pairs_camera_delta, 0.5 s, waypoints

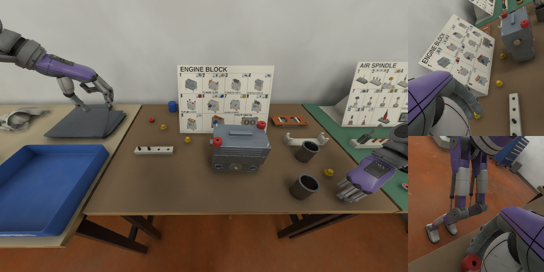R 466 189 443, 0 71 71, -87 36 -35, 20, tips 15 28 125, 24 62 125, 6 63 126, -10 40 64. L -322 -93 408, 0 71 70, -86 36 -36, 38, tips 15 -21 124, 23 -73 126, 7 -74 125, -10 -40 66. Base. Head 0 45. Camera 1265, 0 -71 -71

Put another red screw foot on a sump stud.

R: position x=+0 y=-7 z=-7 rotation rx=-0.4 ry=+0.1 rz=+0.2 grip=-15 thumb thumb_x=+1 thumb_y=+16 thumb_z=-4 index index_x=-1 index_y=-7 index_z=-2 middle middle_x=+0 middle_y=-9 middle_z=-4 ring ring_x=+0 ring_y=+1 ring_z=-6 | L: position x=+0 y=+0 z=+0 rotation rx=+0.0 ry=+0.4 rz=+0.5 grip=+1 index index_x=+1 index_y=+1 index_z=+0 middle middle_x=+0 middle_y=+0 middle_z=+0 ring ring_x=+0 ring_y=+0 ring_z=+0 | base forward=+0 left=+0 turn_left=+0.0 | head pan=+0.0 tilt=-0.1
